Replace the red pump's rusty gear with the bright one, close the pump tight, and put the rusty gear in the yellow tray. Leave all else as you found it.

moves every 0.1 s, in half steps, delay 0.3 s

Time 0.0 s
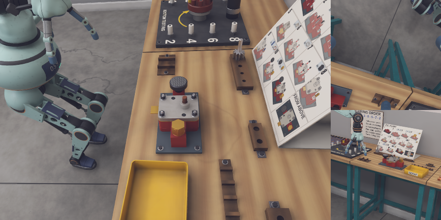C545 R425589413499600500517500599142t500418647i571541647m429541647e376496479

hold
B501499500
B502497500
B504493500
B507490500
B510486500
B512483500
B513480500
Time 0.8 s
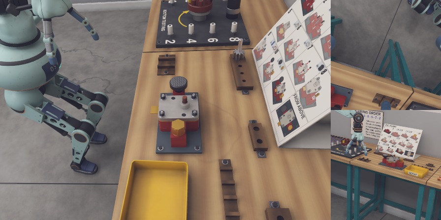C545 R426589411499600500517500599142t500418647i571541647m429541647e377496476

B515478500
B517475500
B519473500
B521470500
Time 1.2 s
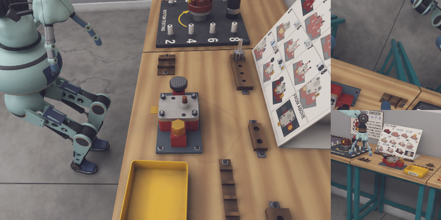C545 R430589403499600500517500599142t500418647i571541647m429541647e382496466

B522468500
B523465501
B524464501
B525463500
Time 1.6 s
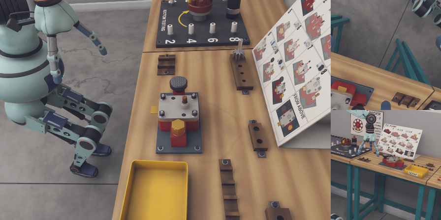C545 R437589387499600500517500599142t500418647i571541647m429541647e388496452

B526462500
B527462500
B527462500
B526462500
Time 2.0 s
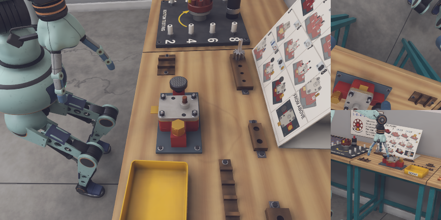C545 R444589371499600500517500599142t500418647i571541647m429541647e396496434

B526462500
B526462500
B526462500
B524464501
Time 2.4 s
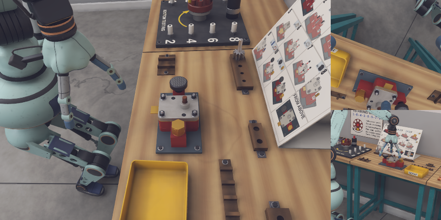C545 R453589353499600500517500599142t500418647i571541647m429541647e405496416

B524466501
B523467500
B521469500
B520471500
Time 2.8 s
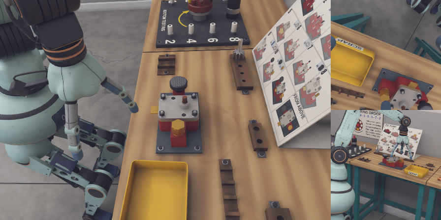C545 R461589335499600500517500599142t500418647i571541647m429541647e413496398

B518474500
B516476500
B514479500
B512482500
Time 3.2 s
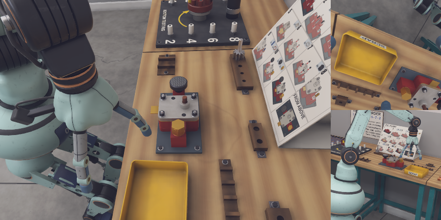C545 R468589320499600500517500599142t500418647i571541647m429541647e420496384

B511485500
B509488500
B506491500
B503495500
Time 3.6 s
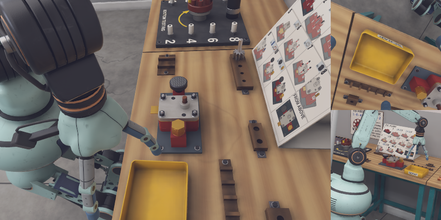C545 R473589310499600500517500599142t500418647i571541647m429541647e424496375

hold
hold
R507498525500502500500t500505500i495497500m505497500
R513496548500506500500t500512500i490494500m510494500
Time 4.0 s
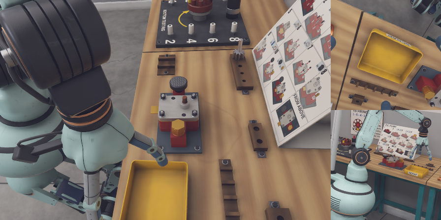C545 R474589306499600500517500599142t500418647i571541647m429541647e425496372

R521494573500508500500t500511500i490494500m510494500
R526492592500510500500t500509499i491495499m509495499
R530490607502510499500t500506500i491495500m509495500
R532488613502512499500t500505500i490495500m510495500
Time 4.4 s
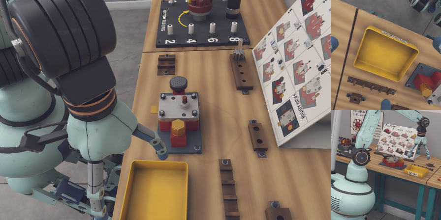C545 R476589314499600500520501598130t500427647i563536647m437536647e423494377

R535488619503512500500t500506500i490494500m510494500
R535490619503512500500t500507500i490494500m510494500
R533490617503512500500t500508500i490494500m510494500
R532490616503512500500t500508500i490494500m510494500
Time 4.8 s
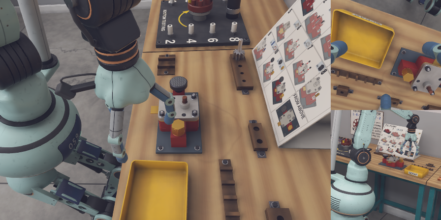C545 R484586341499600499529501596104t500436647i550529647m450529647e416492385

R529492603502512499500t500508500i490494500m510494500
R528492588503510497500t500509500i490494500m510494500
R523492569504508499500t500509500i489494500m511494500
R516496549t500511500i489494500m511494500
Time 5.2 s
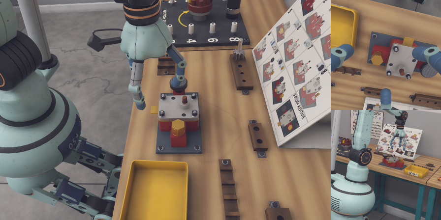C545 R490584363499600499537501593082t500445647i540523647m460523647e412491386

R507498525t500512500i489494500m511494500
R502500509500502500500t500512500i489494500m511494500
R500500500t500512500i489493500m511493500
Rt500513500i489493500m511493500
